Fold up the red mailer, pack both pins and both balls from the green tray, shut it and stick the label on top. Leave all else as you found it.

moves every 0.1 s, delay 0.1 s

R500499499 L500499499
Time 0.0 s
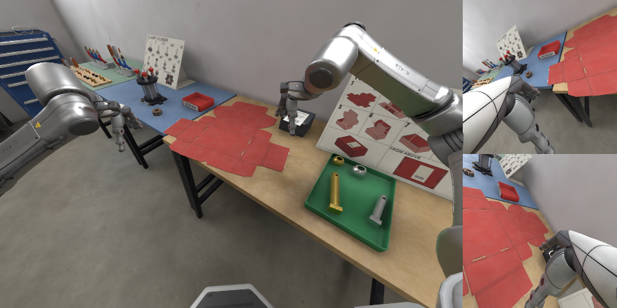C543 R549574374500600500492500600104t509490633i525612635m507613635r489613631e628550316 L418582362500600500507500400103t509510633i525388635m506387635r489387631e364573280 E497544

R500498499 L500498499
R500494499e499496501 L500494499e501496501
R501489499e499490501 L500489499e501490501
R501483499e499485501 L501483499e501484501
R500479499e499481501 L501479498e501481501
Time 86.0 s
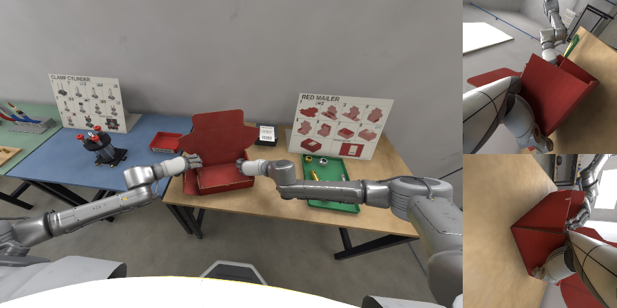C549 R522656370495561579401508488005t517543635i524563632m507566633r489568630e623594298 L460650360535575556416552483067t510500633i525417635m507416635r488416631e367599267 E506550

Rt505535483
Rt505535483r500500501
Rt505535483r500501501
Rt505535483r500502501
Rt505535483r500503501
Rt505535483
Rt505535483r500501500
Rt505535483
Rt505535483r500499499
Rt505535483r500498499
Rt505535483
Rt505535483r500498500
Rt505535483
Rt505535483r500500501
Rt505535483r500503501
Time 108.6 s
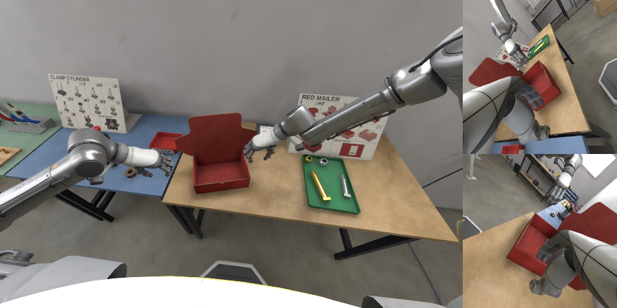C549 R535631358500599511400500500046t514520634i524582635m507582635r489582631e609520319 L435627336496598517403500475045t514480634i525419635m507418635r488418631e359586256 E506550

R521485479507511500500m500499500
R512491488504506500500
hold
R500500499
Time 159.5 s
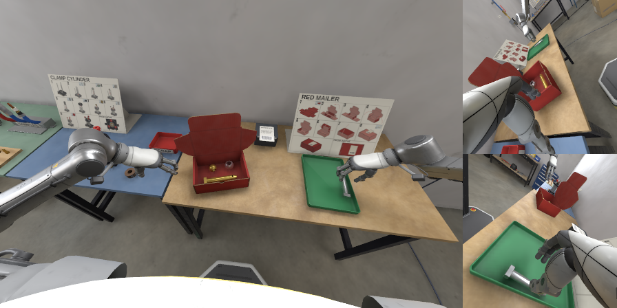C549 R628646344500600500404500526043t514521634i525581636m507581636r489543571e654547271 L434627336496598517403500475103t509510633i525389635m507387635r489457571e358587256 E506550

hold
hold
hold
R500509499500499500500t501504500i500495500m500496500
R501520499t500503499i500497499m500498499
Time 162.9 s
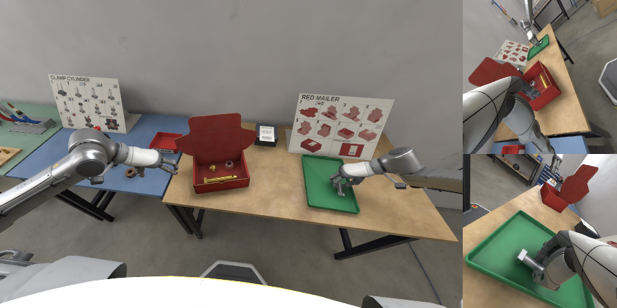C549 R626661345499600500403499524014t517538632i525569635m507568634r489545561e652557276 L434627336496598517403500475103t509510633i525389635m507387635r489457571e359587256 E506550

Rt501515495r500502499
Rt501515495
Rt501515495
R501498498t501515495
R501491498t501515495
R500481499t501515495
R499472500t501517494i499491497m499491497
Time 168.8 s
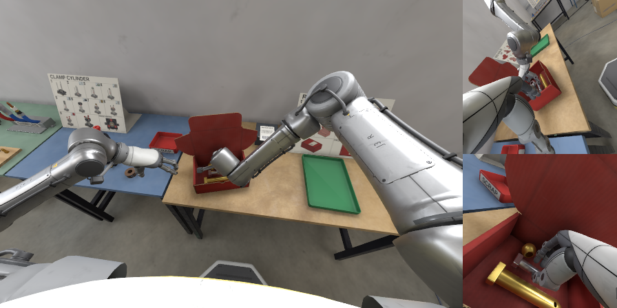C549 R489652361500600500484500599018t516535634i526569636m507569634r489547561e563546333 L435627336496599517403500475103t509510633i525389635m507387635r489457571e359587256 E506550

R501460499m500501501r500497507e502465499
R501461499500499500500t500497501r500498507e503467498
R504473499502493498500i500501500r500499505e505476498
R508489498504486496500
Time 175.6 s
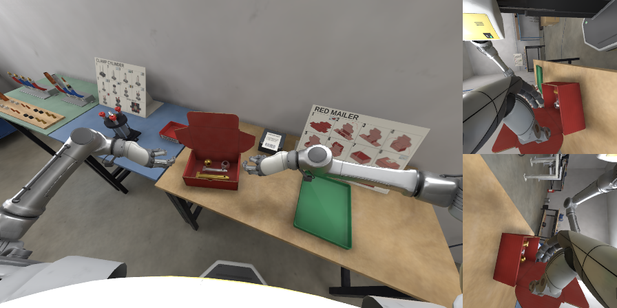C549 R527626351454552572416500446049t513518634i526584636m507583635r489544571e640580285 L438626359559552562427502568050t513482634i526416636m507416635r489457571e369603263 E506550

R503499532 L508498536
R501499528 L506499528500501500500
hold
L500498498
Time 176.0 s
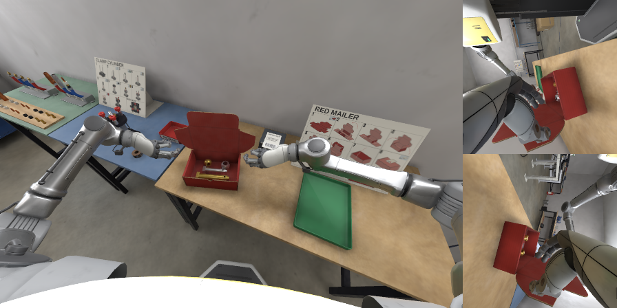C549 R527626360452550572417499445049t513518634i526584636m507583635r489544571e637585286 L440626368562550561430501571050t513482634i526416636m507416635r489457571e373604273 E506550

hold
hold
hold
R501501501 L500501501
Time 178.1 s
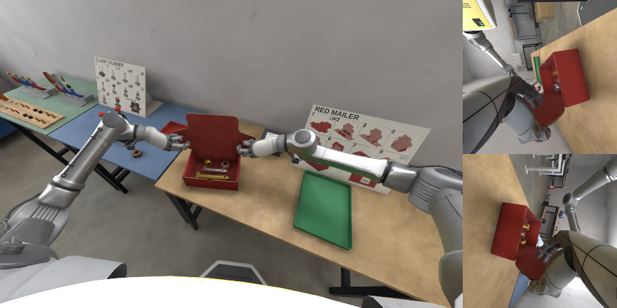C549 R520626370460551577411500454050t513517634i526584636m507583635r489544571e631580297 L448626377554550568422500562050t513483634i526416636m507416635r489457571e377607275 E506550

R485498482500514501500t500501499 L511499480500485500500e494507471
R485499485500514500500 L512500483501486499500e498509475
R491498491500509500500t501505499 L509499489501491499500t501496500
Rt501505500 Lt501495500
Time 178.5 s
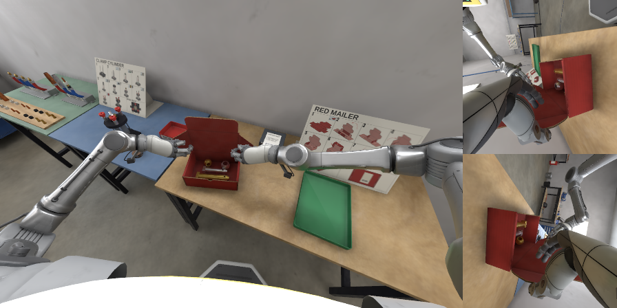C549 R515626364476550583404500472053t513515634i526584636m507583635r489544571e626562309 L452626370539550577411500545053t513485634i526416636m507416635r489457571e375610265 E506550

R501499498t501505500
R501499498500500499500t501505500 Lt501495499
Lt501495499
Lt501494499
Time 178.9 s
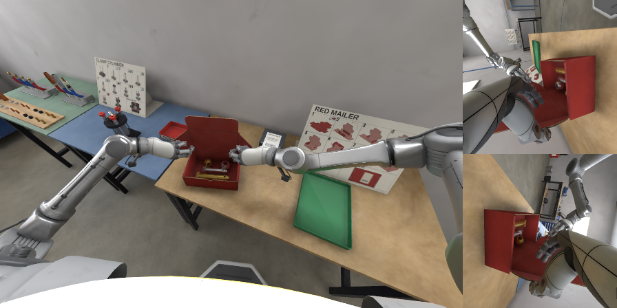C549 R515626364477550584404500474049t513518634i526584636m507583635r489544571e625561310 L452626370538550578410500544051t513483634i526416636m507416635r489457571e375610265 E506550

hold
R501499499
hold
hold
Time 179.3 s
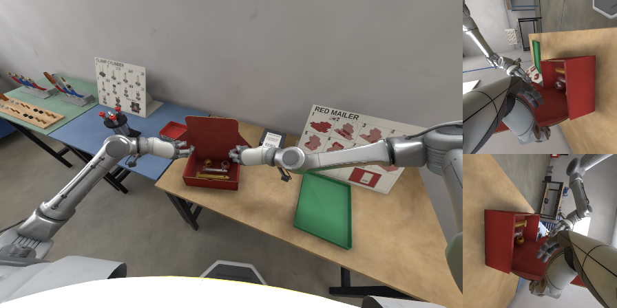C549 R515626364477550583404500474049t513518634i526584636m507583635r489544571e625561310 L452626370538550578410500544049t513481633i526416636m507416635r489457571e375610265 E506550

R498500497500503500500t500500501i500497500m500497500 L503500497500497500500t500500501i500503500m500503500
R496500496500506500500t500499500i500495500m500495500e487491512 L505501495500494500500t500501501i500506500m500505500
R494501495500507500500i500495500m500495500e486491513 L505501495500493501500m500505500
R494501496500507500500t500501500i500495500m500495500e485495512 L505501495500493501500t500499500i500506500m500505500
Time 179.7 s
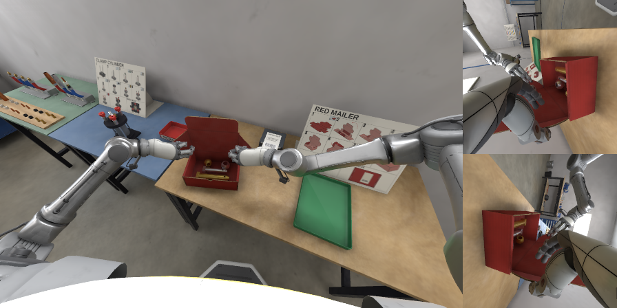C549 R514627363483550585402500480047t513515634i526579636m507579635r489544571e622558313 L453627369533550580407500538048t513485634i526421636m507420635r489457571e376612263 E506550

R495501496500508500500t500501500i500495500m500495500e484496512 L506501496500492500500t500499500i500506500m500505500
R495502496501509500500t500501500i500495500m500495500 L507502496500492500500i500506500m500505500
R494501497501509500500i500495500m500495500 L507502496501492500500i500506500m500505500
R494501497500508500500i500495500m500495500 L507501496501491500500t500498500i500506500m500505500
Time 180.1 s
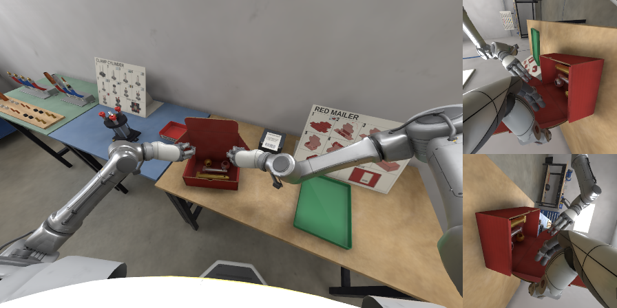C549 R512627362492550586400499492043t513514634i526574636m507573635r489544571e616557317 L455627368524550583404500527043t512487634i526428636m507426635r489457571e380617259 E506550

R494501498500507500500i500495500m500495500 L507500497500492500500i500506500m500505500
R495500498500506499500i500494500m500495500 L507500498500494500500i500506500m500505500
R494500498500505499500i500494500m500495500 L507500498500495500500i500506500m500505500
R494500498500504500500i500494500m500495500 L507501497500496500500i500506500m500505500
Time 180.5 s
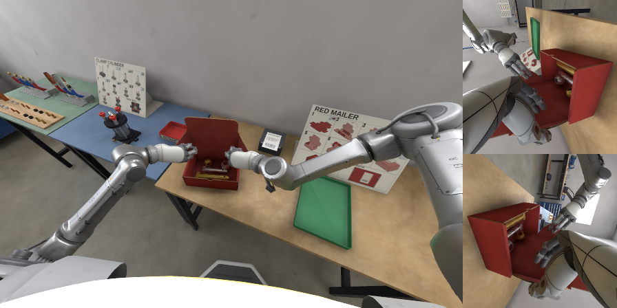C549 R510628362500550586400500500037t513514634i526567636m507567635r489544571e611558320 L457627367516550585402500518037t512487634i526435636m507432635r489457571e386623256 E506550

R494500498500503500500i500494500m500495500 L507501498500497500500i500507500m500505500
R495500499501502500500i500494500m500495500 L507500498i500507500m500505500
R495500500501502500500i500494500m500495500 L506500499500499501500i500507499m500505500
R495500499i500494500m500495500e493500504 L506500499500499501500m500505500
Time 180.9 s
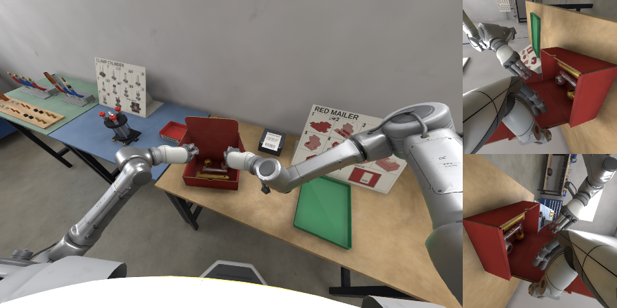C549 R508628362503550587400500504030t513514634i526560636m507561636r489544571e608560322 L459628367513550585401500515029t512487634i526443636m507439636r489457571e389625256 E506550

R496499499i500495500m500494500 Lm500506500
Rt501507500i499498499m500499499 Lt501494500m500501500
Rt501514499i499496498m500498498r500500499 Lt501488499i499502499m500502498r500500499
Rt502522497i498494496m499496496r500500497 Lt502481498i498506498m500504497r500500497
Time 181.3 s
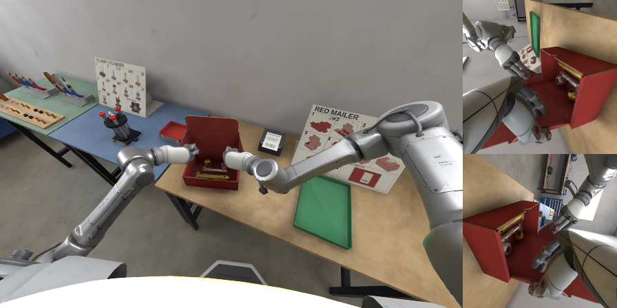C549 R507628362504550587400500504023t513517634i525554635m507557635r489544571e606559323 L460628367513550586401500515023t513484634i526446635m507442635r489457571e390626256 E506550

Rt502524496i498492497m499493496 Lt502475495i497509496m499508495
Rt501519496i498494497r500500497 Lt502479496r500500497
Rt501516496i499493498m500492498r500500497 Lt501482495i498508497m499508497r500500497
Rt501515496i499495499r500500497 L502499498t501484496m500505499r500500497
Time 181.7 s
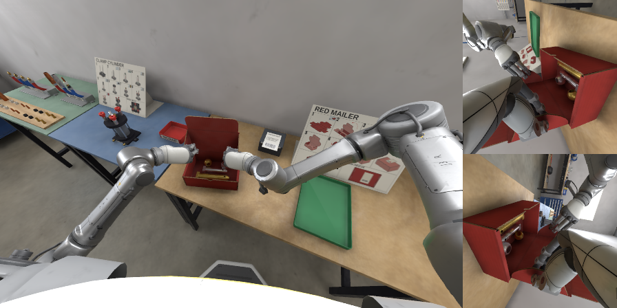C549 R507628362504550587400501504001t515531633i523547631m506550631r489544568e606559322 L460628367512550586401500515001t515470633i523454632m506451630r489456568e390626256 E506550

Rt501516496i499495499m500494499r500500497 Lt501483496m500505500r500500497
Rt501518495m499495499r500501497 Lt501482495m500504500r500499497
Rt501518495i498495497m499495499r500501497 Lt501481495m500504500r500499497
Rt501518495i498494497r500501497 Lt502481495m499504499r500499497
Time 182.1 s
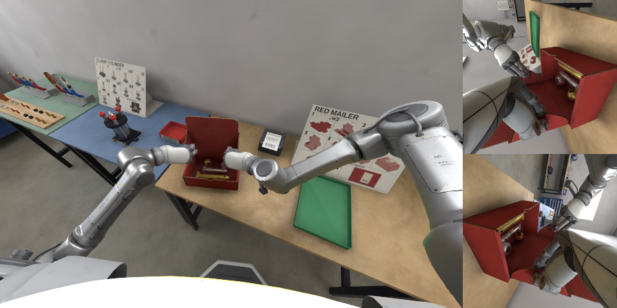C549 R507628362504550587400500504000t516532633i523546633m504546632r489545564e606559323 L460628367512550586401499515000t515469633i524454632m506454631r489455564e391626256 E506550

Rt501518495m501495498r500501497 L501500499t502481495r500499497
Rt501518495 Lt502481495m499505498r500499497
Rt501518495r500501498 Lt501481494i498506497m501505497
R501503497503500500500t501518495m501494497 L500503497504500499500t501482495
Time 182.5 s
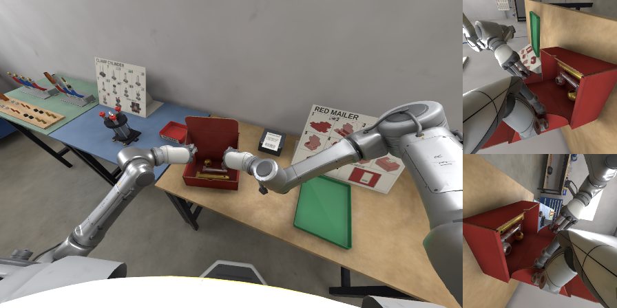C549 R507628362504550587400500504000t516532633i524546633m504546632r489546561e606559323 L460628367513550586401500515000t516468633i524454633m505454632r489454561e391626256 E506550

R501509494509500500500t501518495 L498509493509500498500t501482494m500506496
R501513491514500500500t501518495 L497513490514500498500t501481494
R501515490517500499500t501518495m499495497e493533495 L498515489516500497500t501481494
R500516491518500499500t501518494e491532495 L499516490517500497500t502481494m499505497
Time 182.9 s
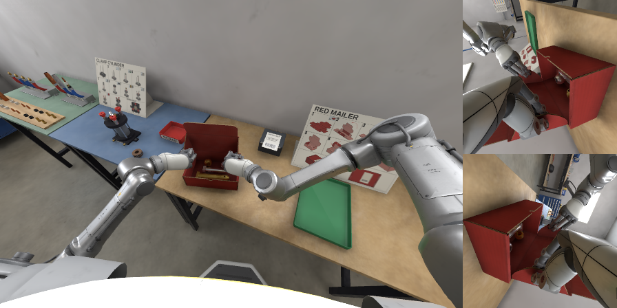C549 R507631359504534594400500504000t516532633i523546633m507546632r489547560e605570321 L459631364514534593401500515000t515469633i525454632m507454632r489454560e391628245 E506550

R499517492518500499500t501518494e490533494 L500517491518500497500t502481494
R500518493518500499500t501518494e489533493 L500517492518500497500t502481495
R500518494518500499500t501518494e488531493 L500518493518500497500t502481494m501506496
R500513496513500500500t501518495 L499514495513500498500t502481494
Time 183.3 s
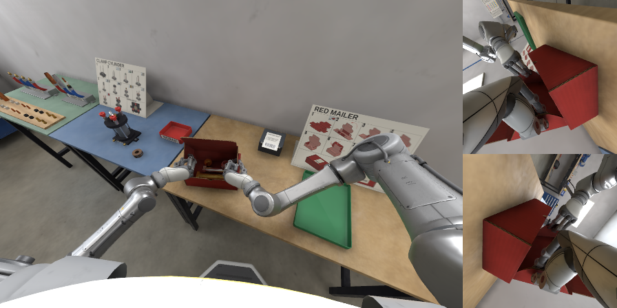C549 R507637356504509600400500504000t516532633i523546633m507546632r489547560e601583319 L459637361515509599401500515000t515469634i525454632m504454632r489454560e385623239 E506550

R500507498506500500500t501518495 L498508498506499499500t502481494m501507496
Rt501518495 L500502499t502481494
Rt501518495 Lt502482495i497506497
Rt501518495 Lt502482495
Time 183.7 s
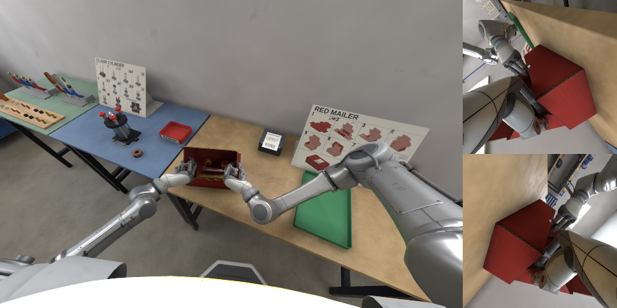C549 R507638356504504600400500504000t516532633i523546633m507546632r489547560e599586318 L458638360514503599401500514000t516468633i525454633m506454632r489454560e381620240 E506550

Rt501517495 Lt502482495m499507496
Rt501508498i499497499m499497499 Lt502482494
R501500499t500500499i500501500m500500501 Lt502482494
Rt500499500m500501500 Lt502482494
R501499498i500501500 Lt502482495
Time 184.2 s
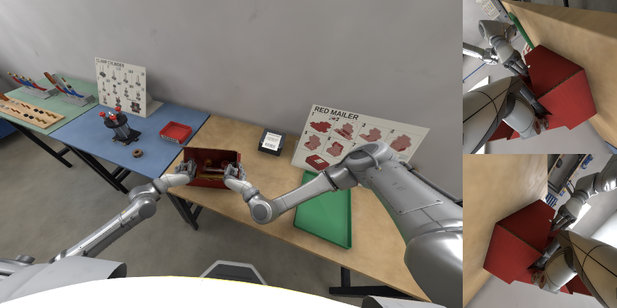C549 R507638355504504600400500504000t515530633i523547633m507547633r489547560e599586318 L459638360514503599401500514000t516468633i524454633m507454632r489454560e381620240 E506550

Rt500499500i500501500m500501499 Lt502482495
R500499497i500502500m500502500 Lt502482495
R500499488t499496500i501506500m501507500r500499501
R499499474t499495500i501514502m501514501r500498505
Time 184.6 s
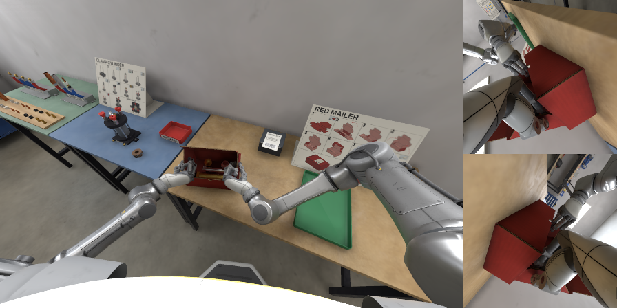C549 R507638354504504600400500504003t515529633i523548633m507549633r489547560e600586317 L459638360514503599401500514000t516468634i524454633m507454632r489454560e381620240 E506550

R499493464499500500500t499497500i502516502m500517502r500497507e501509494
R498484460496501500500i501514502m500514502r500497507e501505496
R496475463493502501500t500502501i501508501m499508502r500499506e501501499
R492468468491502501500t500503501i500505501r500500504e498499502
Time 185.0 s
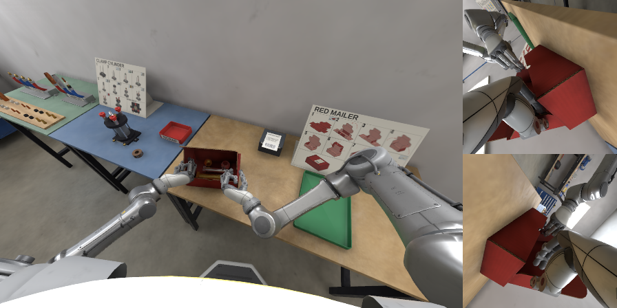C549 R506635340505508600400500505024t514525633i525565635m508567635r489543567e600589315 L459639360514503599401500514000t516468634i524454633m507454632r489454560e381619241 E506550

R486461476492502501500t501503500r500501503e491497506
R481457483493502500500t501503500i500501500e483496510
R479455488494502500500t501503500r500500501e477493513
R478454492495502501500t500503500e474491514
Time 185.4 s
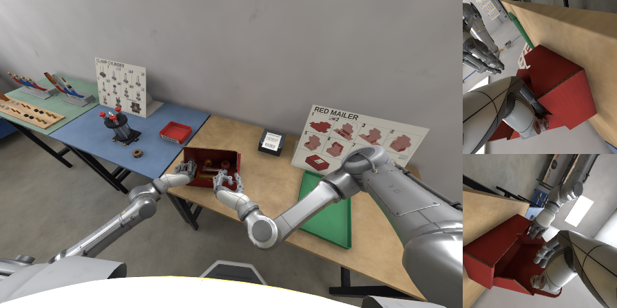C549 R500619331507520598400500507023t515529634i525568635m507568636r489544571e594587319 L459638360514503599401500514000t515468634i524454633m507454632r489454560e381620241 E506550

R479455501495502501500t501503500e476485515
R480456513494501501500e483475516
R482457521494500501500e489467516
R482457523495500501500t500501500e491465515
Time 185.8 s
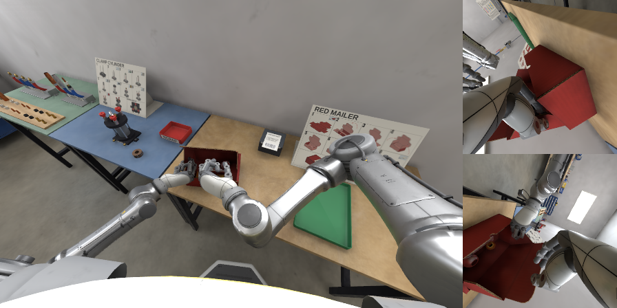C549 R491601333509529595400501509020t515532634i525568635m507568636r489543571e586578325 L459638360514503599401500514000t516468634i524454633m507454632r489454560e381620241 E506550

R487469525496500501500e498471510 Li497507497m498508495
R493487526
R500502528
R504509529
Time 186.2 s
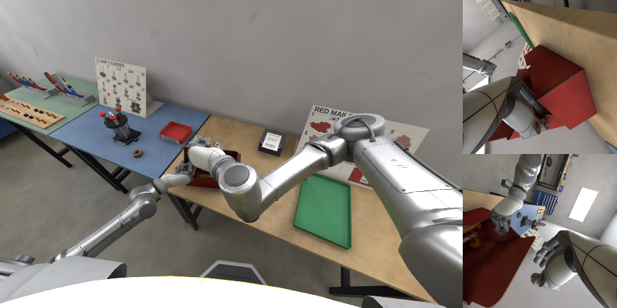C549 R486591344509534594400501509019t516532634i525568635m507568636r489543571e587569328 L459638360514503599401500514000t515468634i525455633m506454632r489454560e381620240 E506550

R504515519500499501500
R502519503
R500520489e498514496
R499519484500500500500
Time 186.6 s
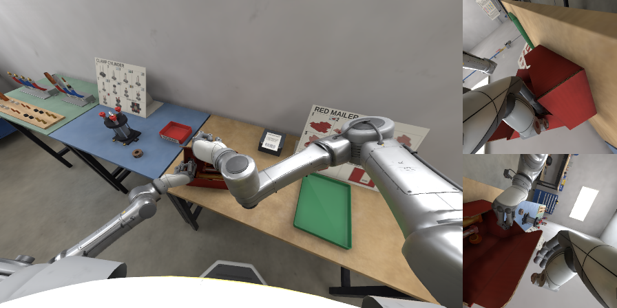C549 R487598350508534594400500509019t516533634i525568635m507568636r489543571e589574326 L459638360514503599401500514000t515468634i525455632m506454632r489454560e381619240 E506550

R499519485 Lt505481494i496507496m498508494
R500521487
R501523490i501501501 Lt505482494
R501525493i501502501e498516494 L500498500t505482495i498507497
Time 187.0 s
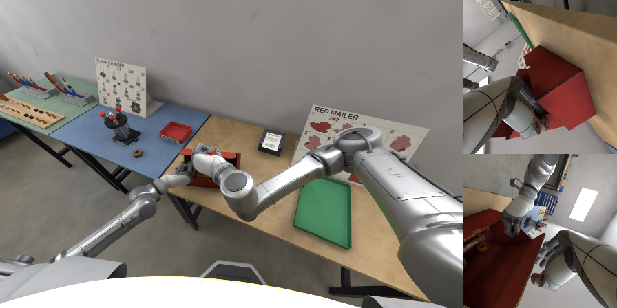C549 R486606344508534594400499509019t516533634i525567635m507568636r489543571e588581324 L459639360514503599401500514000t516468633i523454633m507454632r489454560e381619241 E506550

R501526498e500512495 Lt505483495m498509495
R502526502i501501500 Lt505483495i497508496
R503525507i502502500 Lt505483495i495509495
R503524511 Lt505483495m498510494
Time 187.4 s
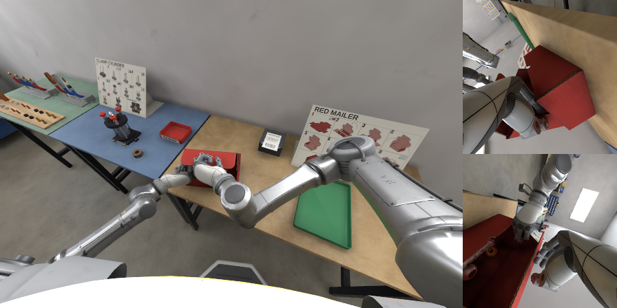C549 R486615343508534594400499509019t516532634i525568635m507568636r489543571e588586322 L459639360514503599401500514000t516468633i525454633m506454632r489454560e381619241 E506550

R503518510 Lt505483495
Lt505483495i498507497
Ri502504502 Lt505483495
R504506504 Lt505483495
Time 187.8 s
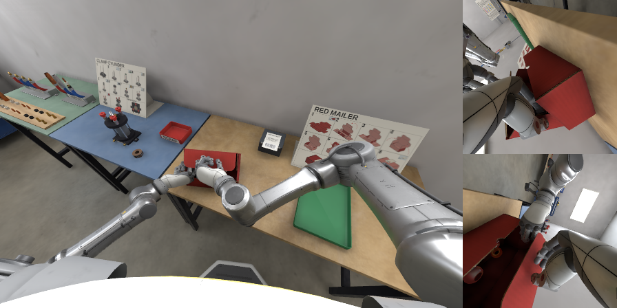C549 R486620346507534594400499508019t516532634i525567634m507568636r489543571e589588321 L459639360514503599401500514000t516468633i523454633m506454632r489454560e381619242 E506550

Lt505484496
Ri503505502 Lt502492498i499503498m499505497
Ri503505502 L500497499t500499500i500499500m500500501
R503506504i503506502 L500497498t500501500m500499500
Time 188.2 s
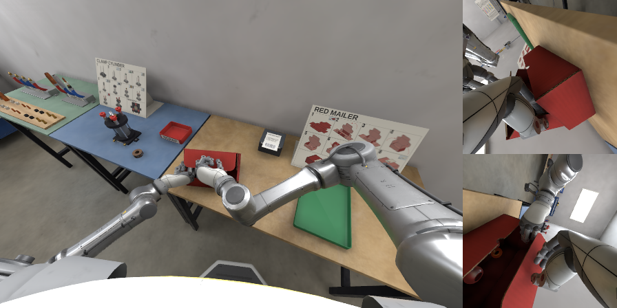C549 R486620346507534594400498508019t516532634i525567635m507568636r489543571e589587321 L459639361514502599401500514000t516468634i524453633m506453632r489454560e381619242 E506550

hold
Ri504507502 L500497498t500501499i500499500m500499499
L500497497t500501499m500499499
Ri504508502 L499497488t499504500i501494501m500494500r500500501
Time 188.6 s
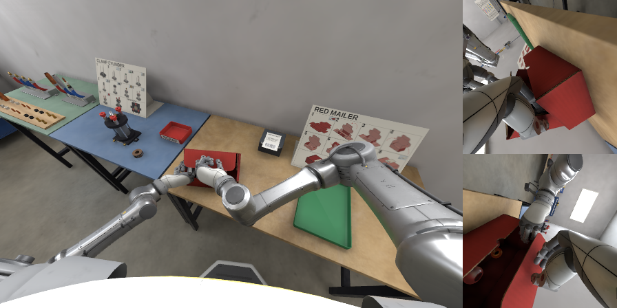C549 R486620346507534594400498508018t516532634i525566635m507568636r489543571e589588321 L458639360514502599401499514002t515470633i524451633m507451633r489454560e380619241 E506550

L497496474t499506500i501488501m500485501r501502505
Ri504509503 L488496468t499504501i501483502m500482502
L476496471t500501500i501485501m500486502r501502510
Ri502506501 L467499478498500500500t500498501i501491501m500493502r500501508
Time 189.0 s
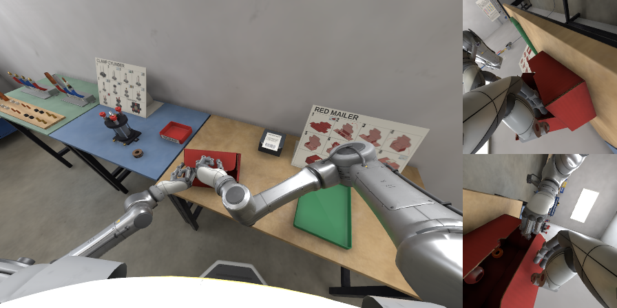C549 R486621346508534594400499509021t516532634i527570636m507568636r489543571e589588321 L455638350514503599401500514022t514475634i525438635m507436634r489456565e373610234 E506550

L462496485497500500500t500497500r500500505e459442511
R501502501i501504500 L470487495492500501500t501497501r500500501
R502502501i500503500 L484475504486499502500t501497500e511512470
R503503500 L493467508482498502500t501497500e536547460
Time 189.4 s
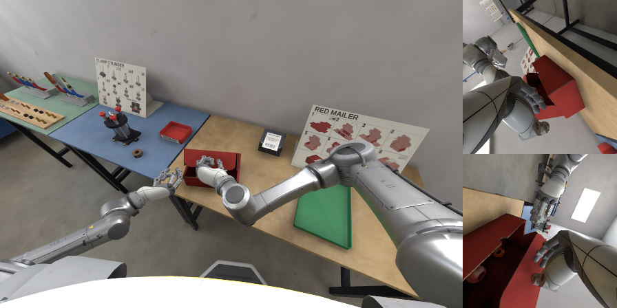C549 R487621346508534594400500509021t516532634i528571636m507568636r489543571e590588320 L442635346514511598401500514024t515472634i526432635m507431635r489456571e365598230 E506550

R503503500i500502501 L490466508481496503500t501497500e534544480
R502503501i499500500 L492468511481497503500t500497500e516524511
R501504502 L496472515480497503500e501508532
Ri499498500 L501477518480498503500e494499546
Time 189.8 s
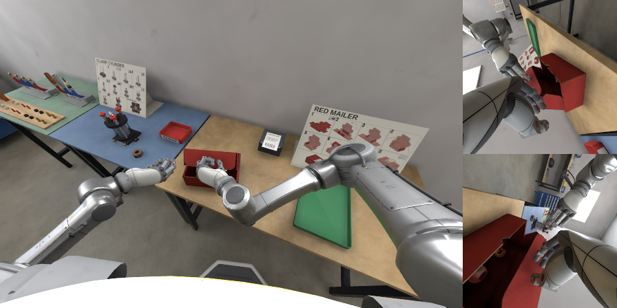C549 R486622347508534594400500509022t516532634i527572636m507568636r489543571e589588321 L438623350510538592401501511020t515468634i526432635m507431635r489457571e372609231 E506550

R502503500 L507482519481499502500
Ri500498500 L511486519481499502500
R503502500 L511487520480500502500
R502502500i500498499 L510487520480500502500
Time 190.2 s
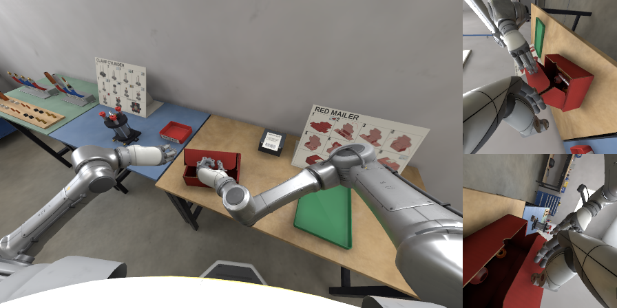C549 R487623346508534594400500509021t516532634i526571636m507568636r489543571e590589320 L441617357507563578400500509019t516468634i526432635m507431635r489457571e369604254 E506550

R502502500i500498499 L511487520480500502500
R502502500 L511487520481500502500
R502502500i500499500 L511487520481500502500e508479555
R502502499i500499500 L511487520480500502500e513481554
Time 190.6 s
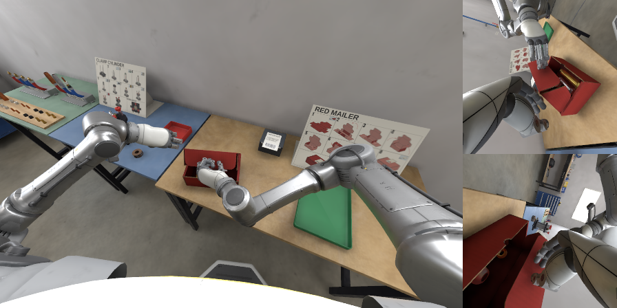C549 R487624346508534594400500509020t516532634i526569635m507568636r489543571e590589319 L445613365505582557400500508019t516468634i526432635m507431635r489457571e369594277 E506550

L511487521480501502500
R502501500e499497502 L518491515484501501500
R501502500 L527496505489500501500
R501502499 L537502494494500501500
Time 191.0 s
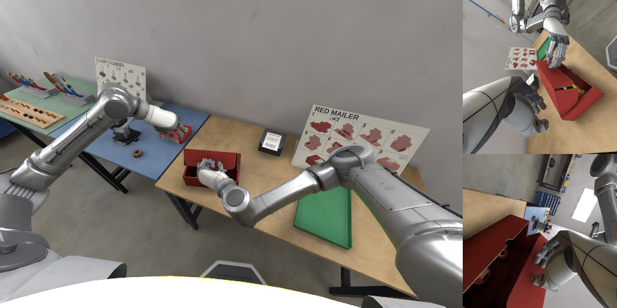C549 R487624346508534594400500509019t516532634i525568635m507568636r489543571e589589319 L451610371504594534400500509019t516468634i526432635m507431635r489457571e375589295 E506550

R501502499 L544505487
L548507484
R501502499i500501501 L549508483
R501503499 L543509483
